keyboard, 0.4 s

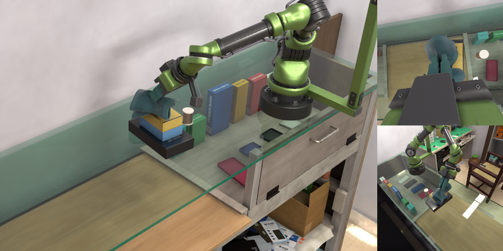R -37 848 1484, -48 77 42, 66 0 75, 9. Camera 1014, 3 54 84, 100 -6 0

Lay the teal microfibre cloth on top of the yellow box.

> d15 f5 w23 e8 x3
